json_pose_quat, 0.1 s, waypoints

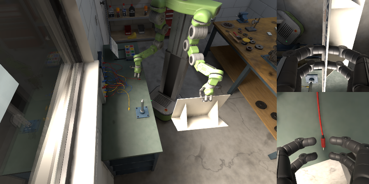R 324 -218 48, 0 0 -100, -90 -44 0, 23, tips 18 -19 130, 18 20 131, -18 19 130, -18 -20 131. L 365 493 293, 0 1 -100, 70 72 1, 0, tips 18 13 129, 18 -2 128, -18 -2 129, -18 13 129. Base. Camera 1230 557 1250, -48 -41 -78, -64 77 -1
{"right": {"position": [0.324, -0.218, 0.048], "rotation": [0.000, 0.847, -0.531, -0.001], "gripper": 0.023, "thumb": [0.018, -0.019, 0.130], "index": [0.018, 0.020, 0.131], "middle": [-0.018, 0.019, 0.130], "ring": [-0.018, -0.020, 0.131]}, "left": {"position": [0.365, 0.493, 0.293], "rotation": [0.001, 0.377, 0.926, 0.003], "gripper": 0.000, "thumb": [0.018, 0.013, 0.129], "index": [0.018, -0.002, 0.128], "middle": [-0.018, -0.002, 0.129], "ring": [-0.018, 0.013, 0.129]}, "base": [0.000, 0.000, 0.000]}

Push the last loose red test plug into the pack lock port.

{"right": {"position": [0.327, -0.229, 0.011], "rotation": [-0.001, 0.852, -0.523, 0.000], "middle": [-0.018, 0.020, 0.130]}, "left": {"position": [0.366, 0.492, 0.294], "rotation": [0.002, 0.377, 0.926, 0.007], "thumb": [0.018, 0.003, 0.123], "index": [0.018, 0.014, 0.115], "middle": [-0.018, 0.014, 0.116], "ring": [-0.018, -0.005, 0.116]}}
